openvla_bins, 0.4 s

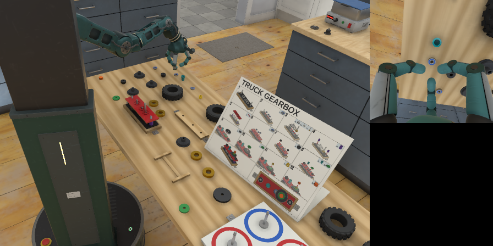R -42 -281 1607, -6 78 62, -94 17 -30, 28, tips 0 -22 137, 20 11 136, -19 11 136. Base. Camera 836, 5 -78 -63

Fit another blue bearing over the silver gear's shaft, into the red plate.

128 132 130 130 127 127 48 128 128 128 128 128 128 128 128 128 128 128 128
